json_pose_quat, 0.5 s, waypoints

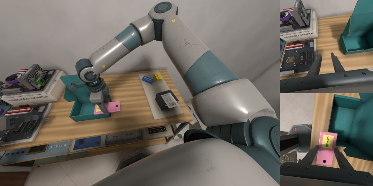R 466 32 132, -1 -1 -100, 97 -26 0, 71. L 526 391 169, 55 -15 -82, -26 -97 0, 40. Base. Head -24 50. Camera 125 -28 607, 58 -26 -77, -40 -92 0
{"right": {"position": [0.466, 0.032, 0.132], "rotation": [0.000, 0.793, 0.610, -0.004], "gripper": 0.071}, "left": {"position": [0.526, 0.391, 0.169], "rotation": [0.039, 0.946, -0.125, 0.297], "gripper": 0.040}, "base": [0.000, 0.000, 0.000], "head": [-0.415, 0.877]}

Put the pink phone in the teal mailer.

{"right": {"position": [0.530, 0.130, 0.118], "rotation": [0.000, 0.792, 0.610, 0.001], "gripper": 0.068}}
